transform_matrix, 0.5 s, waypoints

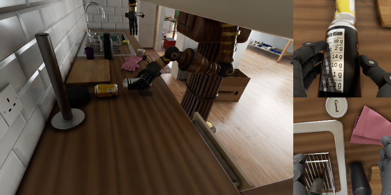R 435 -370 1115, 0 0 -100, 0 100 0, 126, tips 0 -75 145, 23 74 147, 0 74 147, -23 74 147. L 504 256 981, 75 -1 -66, -2 -100 0, 59, tips 0 37 145, 23 -34 146, 0 -40 147, -23 -37 147. Camera 641 949 1374, -23 -79 -57, -97 23 7
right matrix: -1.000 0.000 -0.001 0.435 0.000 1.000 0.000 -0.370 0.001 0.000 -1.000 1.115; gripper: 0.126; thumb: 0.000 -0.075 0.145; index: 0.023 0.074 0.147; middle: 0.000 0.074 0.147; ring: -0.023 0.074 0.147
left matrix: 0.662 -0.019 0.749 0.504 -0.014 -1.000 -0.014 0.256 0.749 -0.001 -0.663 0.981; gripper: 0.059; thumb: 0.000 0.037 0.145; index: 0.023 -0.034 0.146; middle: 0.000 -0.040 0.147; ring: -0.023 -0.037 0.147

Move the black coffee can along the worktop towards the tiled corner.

right matrix: -1.000 0.000 0.000 0.435 0.000 1.000 0.001 -0.370 0.000 0.001 -1.000 1.115
left matrix: 0.611 0.419 0.672 0.489 0.239 -0.907 0.348 0.437 0.755 -0.052 -0.654 0.986; gripper: 0.045; thumb: 0.000 0.016 0.140; index: 0.023 -0.025 0.144; middle: 0.000 -0.025 0.144; ring: -0.023 -0.023 0.144
